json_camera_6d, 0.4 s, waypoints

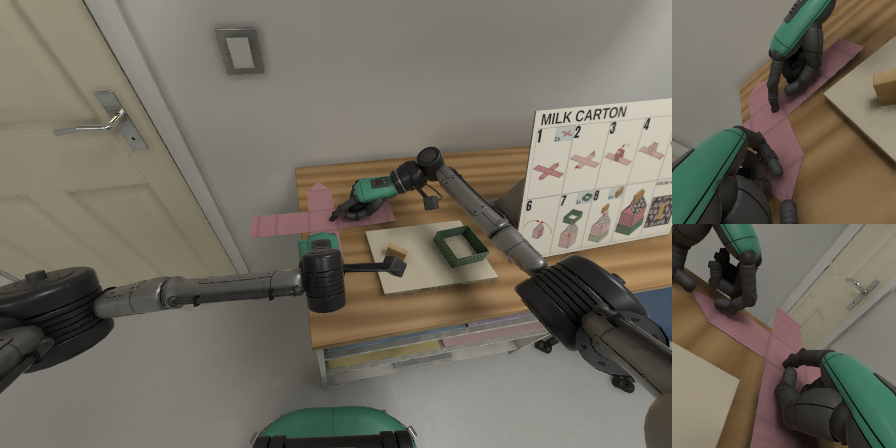R 51 -12 632, -31 64 71, -95 -18 -26, 0, tips 32 78 94, 29 111 121, 5 40 64, -10 38 59, -22 37 55. L -16 94 524, -2 57 82, 12 82 -57, 14, tips 17 -26 106, 17 -68 108, 6 -44 74, -10 -40 66, -21 -39 60. Base. Head -2 41. Camera 450, 0 -67 -74
{"right": {"position": [0.051, -0.012, 0.632], "rotation": [0.038, 0.750, -0.660, -0.951, -0.176, -0.255], "gripper": 0.000, "thumb": [0.032, 0.078, 0.094], "index": [0.029, 0.111, 0.121], "middle": [0.005, 0.040, 0.064], "ring": [-0.010, 0.038, 0.059], "little": [-0.022, 0.037, 0.055]}, "left": {"position": [-0.016, 0.094, 0.524], "rotation": [0.993, -0.087, 0.084, 0.119, 0.816, -0.566], "gripper": 0.014, "thumb": [0.017, -0.026, 0.106], "index": [0.017, -0.068, 0.108], "middle": [0.006, -0.044, 0.074], "ring": [-0.010, -0.040, 0.066], "little": [-0.021, -0.039, 0.060]}, "base": [0.000, 0.000, 0.000], "head": [-0.030, 0.709]}

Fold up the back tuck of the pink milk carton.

{"right": {"position": [0.052, -0.007, 0.639], "rotation": [0.039, 0.750, -0.660, -0.960, -0.155, -0.233], "gripper": 0.000, "thumb": [0.032, 0.078, 0.095], "index": [0.028, 0.099, 0.124], "middle": [0.005, 0.040, 0.064], "ring": [-0.010, 0.038, 0.059], "little": [-0.022, 0.037, 0.055]}, "left": {"position": [-0.017, 0.085, 0.524], "rotation": [0.993, -0.088, 0.083, 0.119, 0.825, -0.553], "gripper": 0.014, "thumb": [0.017, -0.026, 0.107], "index": [0.017, -0.068, 0.108], "middle": [0.006, -0.044, 0.074], "ring": [-0.010, -0.040, 0.066], "little": [-0.020, -0.039, 0.060]}, "base": [0.000, 0.000, 0.000], "head": [-0.033, 0.709]}
